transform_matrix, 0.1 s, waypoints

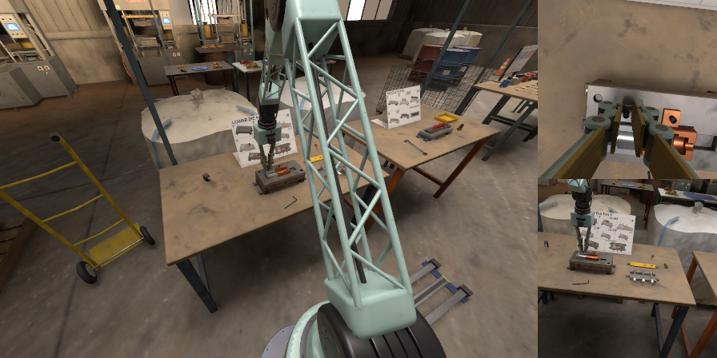R 829 -182 117, 0 0 -100, -3 -100 0, 15. Base. Camera 56 174 775, 67 -32 -67, -43 -90 0
matrix: 1.000 -0.027 -0.001 0.829 -0.027 -1.000 0.003 -0.182 -0.001 -0.003 -1.000 0.117; gripper: 0.015
base: 0.000 0.000 0.000

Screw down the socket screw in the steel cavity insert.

matrix: 0.940 0.341 0.006 0.828 0.341 -0.940 0.001 -0.178 0.006 0.001 -1.000 0.117
